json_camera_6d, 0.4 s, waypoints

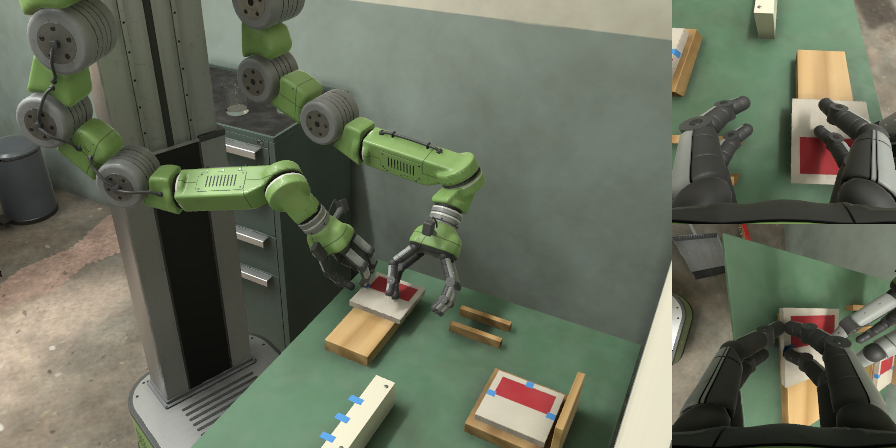R 53 102 1304, 59 68 44, 72 -19 -67, 0, tips 19 -6 147, 18 8 146, -18 7 146, -18 -28 148. L 149 140 1219, -36 93 -13, -86 -27 44, 76, tips 18 46 147, 18 -46 147, -18 -47 147, -18 46 146. Base. Camera 1633, -2 -85 -53
{"right": {"position": [0.053, 0.102, 1.304], "rotation": [0.370, -0.706, 0.604, 0.721, -0.191, -0.666], "gripper": 0.000, "thumb": [0.019, -0.006, 0.147], "index": [0.018, 0.008, 0.146], "middle": [-0.018, 0.007, 0.146], "ring": [-0.018, -0.028, 0.148]}, "left": {"position": [0.149, 0.140, 1.219], "rotation": [-0.376, -0.269, -0.887, -0.856, -0.267, 0.444], "gripper": 0.076, "thumb": [0.018, 0.046, 0.147], "index": [0.018, -0.046, 0.147], "middle": [-0.018, -0.047, 0.147], "ring": [-0.018, 0.046, 0.146]}, "base": [0.000, 0.000, 0.000]}

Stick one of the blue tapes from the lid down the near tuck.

{"right": {"position": [0.048, 0.098, 1.310], "rotation": [0.371, -0.706, 0.603, 0.723, -0.188, -0.665], "gripper": 0.000, "thumb": [0.019, -0.005, 0.146], "index": [0.018, 0.007, 0.146], "middle": [-0.018, 0.007, 0.145], "ring": [-0.018, -0.028, 0.148]}, "left": {"position": [0.150, 0.143, 1.222], "rotation": [-0.382, -0.271, -0.883, -0.855, -0.259, 0.450], "gripper": 0.076, "thumb": [0.018, 0.047, 0.147], "index": [0.018, -0.047, 0.147], "middle": [-0.018, -0.047, 0.147], "ring": [-0.018, 0.042, 0.147]}, "base": [0.000, 0.000, 0.000]}
